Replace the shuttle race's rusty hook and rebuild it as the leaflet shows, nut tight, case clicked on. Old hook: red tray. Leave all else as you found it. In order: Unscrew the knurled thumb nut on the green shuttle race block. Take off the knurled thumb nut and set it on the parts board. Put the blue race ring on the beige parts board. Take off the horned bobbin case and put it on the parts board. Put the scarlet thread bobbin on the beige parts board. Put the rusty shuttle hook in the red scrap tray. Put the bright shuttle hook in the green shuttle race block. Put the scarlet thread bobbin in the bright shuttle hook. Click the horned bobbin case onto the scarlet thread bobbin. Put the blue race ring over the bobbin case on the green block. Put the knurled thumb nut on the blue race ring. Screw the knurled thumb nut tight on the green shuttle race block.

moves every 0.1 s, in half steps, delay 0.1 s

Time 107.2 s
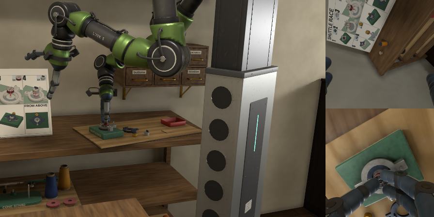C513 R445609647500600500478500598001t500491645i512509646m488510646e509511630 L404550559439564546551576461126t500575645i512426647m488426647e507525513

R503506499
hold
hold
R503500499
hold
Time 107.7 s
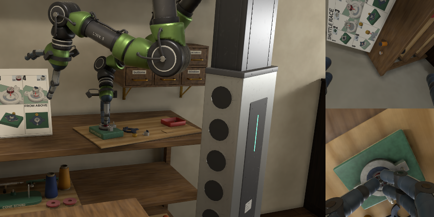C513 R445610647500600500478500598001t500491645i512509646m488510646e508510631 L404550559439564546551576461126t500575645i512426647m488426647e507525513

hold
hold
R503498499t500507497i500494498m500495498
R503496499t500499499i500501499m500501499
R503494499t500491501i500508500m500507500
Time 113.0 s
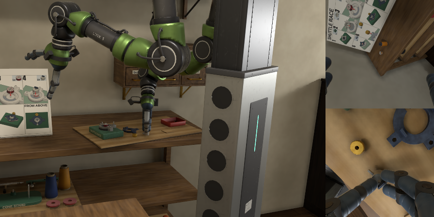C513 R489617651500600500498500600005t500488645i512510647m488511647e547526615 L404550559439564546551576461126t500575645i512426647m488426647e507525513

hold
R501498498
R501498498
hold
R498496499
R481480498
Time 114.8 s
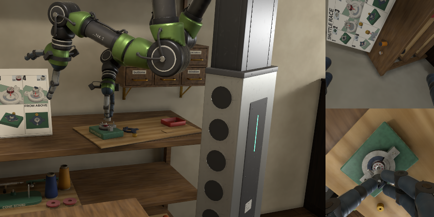C513 R446603647501600500505500600005t500488645i512510647m488511647e519517627 L404550559439564546551576461126t500575645i512426647m488426647e507525513

hold
hold
hold
R505508504493506510500
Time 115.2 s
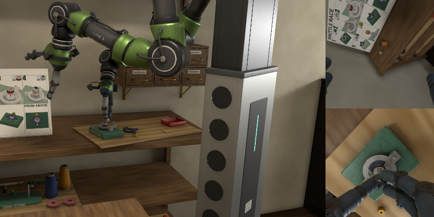C513 R445603647500600500505500600005t500488645i512510647m488511647e518517627 L404550559439564546551577461126t500575645i512426647m488426647e507525513

R508516508487510520500
R511518509482510525500
R512514508483506523500
R507510503
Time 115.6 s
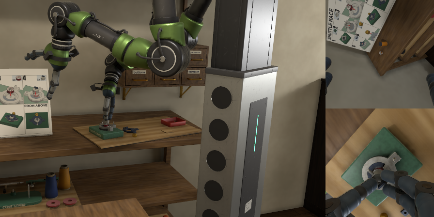C513 R446605648490599493509508599005t500488645i512510647m488511647e521518628 L404550559439564546551576461126t500575645i512426647m488426647e507525513

R504508500494500508500
R500504496
R495500496
R495500496504500495500
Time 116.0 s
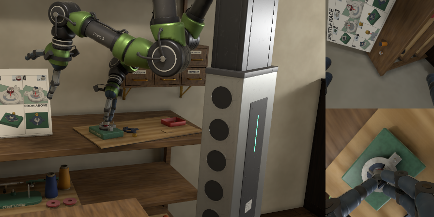C513 R446607648485598489509512599005t500488645i512510647m488511647e522518629 L404550559439564546551576461126t500575645i512426647m488426647e507525513

R497502497508500492500
R500502496508500492500
hold
hold
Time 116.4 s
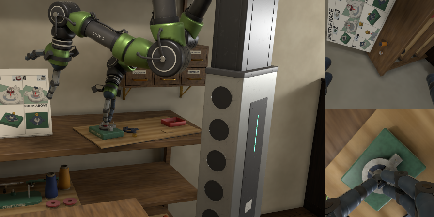C513 R446607648489599492509509599005t500488645i512510647m488511647e521518629 L404550559439564546551576461126t500575645i512426647m488426647e507525513

hold
R500500500501500498500
R501502498502500496500
R503502499505500494500
R503502499506500492500
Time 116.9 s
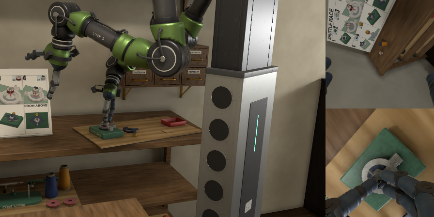C513 R446607648490599493509508599005t500488645i512510647m488511647e520517629 L404550559439564546551576461126t500575645i512426647m488426647e507525513

R502502501505500494500
R501502498505500494500
R499502497507500490500
R498502495510500487500
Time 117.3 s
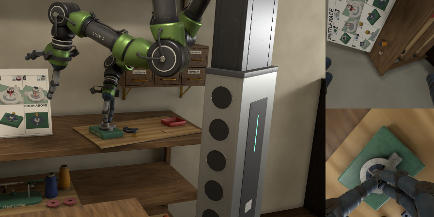C513 R446608648494600496509504599005t500488645i512510647m488511647e519517628 L404550559439564546551576461126t500575645i512426647m488426647e507525513

R498502495510500487500
R498502495509500491500
hold
R503500499
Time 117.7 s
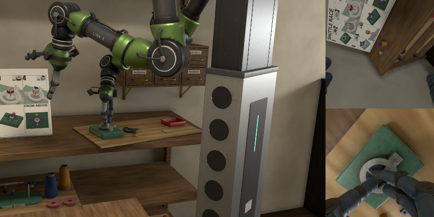C513 R445608647501600501509499600005t500488645i512510647m488511647e516516628 L404550559439564546551576461126t500575645i512426647m488426647e507525513

hold
hold
hold
hold
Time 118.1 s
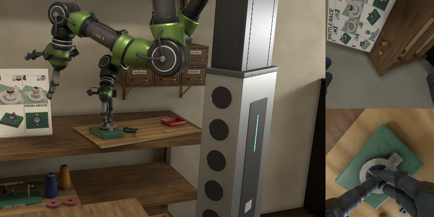C513 R445609647501600502509498600005t500488645i512510647m488511647e516515628 L404550559439564546551577461126t500575645i512426647m488426647e507525513

hold
R502498501
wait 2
R503500499
R503504499
hold
R503506499
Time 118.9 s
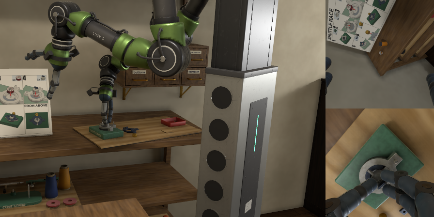C513 R445609647501600502509498600005t500488645i512510647m488511647e516515628 L404550559439564546551576461126t500575645i512426647m488426647e507525513

hold
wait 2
Ri500492497
R502502501t500506498i500495498m500495498
Rt500499499i500502499m500501499
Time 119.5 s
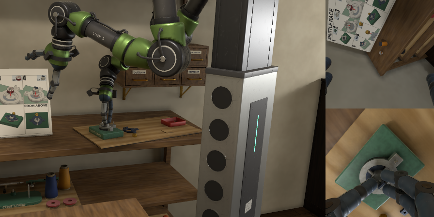C513 R445609647501600502509498600005t500488645i512510647m488511647e515515628 L404550559439564546551577461126t500575645i512426647m488426647e507525513

R503500499t500495501i500507500m500506500
R503498499t500494501i500508500m500507500
R503492499t500493501i500506500
R503482499t500493501m500503500
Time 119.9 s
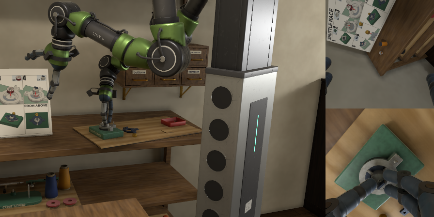C513 R445609647501600502509498600011t500486645i512515647m488514647e515515628 L404550559439564546551576461126t500575645i512426647m488426647e507525513

R503474499t500497500
R503476499t500501500
hold
hold
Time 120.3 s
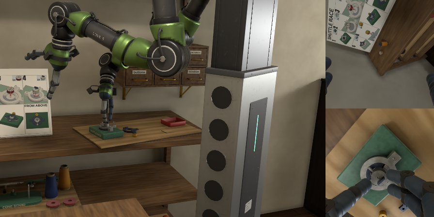C513 R445606647501600502509498600020t500480646i512517646m488517647e517516627 L404550559439564546551576461126t500575645i512426647m488426647e507525513

hold
hold
R521482512t500491500i500509500m500508500
R542470528499502502500t500483500i500517500m500517500
R578476550498504504500t500483500i500517500m500517500
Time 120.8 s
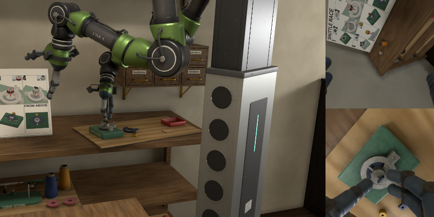C513 R446605648501600502509498600020t500481646i512518646m488518647e518517627 L404550559439564546551576461126t500575645i512426647m488426647e507525513

R603498568
R609532570497506501500i500505500m500505500
R597556563
R569568546498504499500
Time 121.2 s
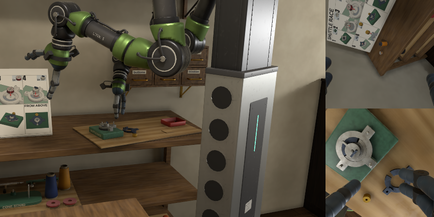C513 R460604657500600501511499599053t500464646i512534646m488534647e529521626 L404550559439564546551577461126t500575645i512426647m488426647e507525513

R546566529498504499500
R526546516
R513524506
hold
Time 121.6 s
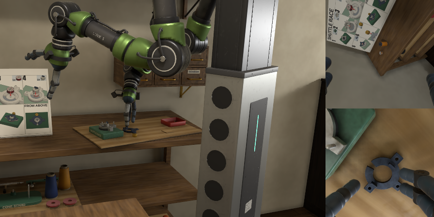C513 R469614664500600499514501599053t500464646i512535646m488535647e530520630 L404550559439564546551576461126t500575645i512426647m488426647e507525513

hold
hold
hold
hold
